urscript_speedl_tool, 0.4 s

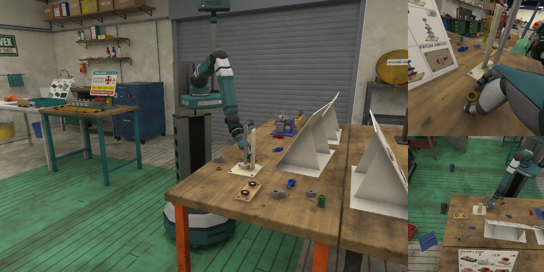R 234 457 1253, 52 85 -12, -24 0 -97, 28, tips 16 17 125, 15 77 126, 6 44 74. Base. Camera 471, -1 26 97, 100 2 0

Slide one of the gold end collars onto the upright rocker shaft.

speedl(in_tool([0.002, -0.006, -0.001, 0.01, 0.00, 0.00]), a=5)
rq_move(204)
set_thumb([0.001, 0.016, 0.000])
set_index([0.000, -0.012, 0.000])
set_middle([0.000, 0.000, 0.000])
set_base([0.000, 0.000, 0.000])
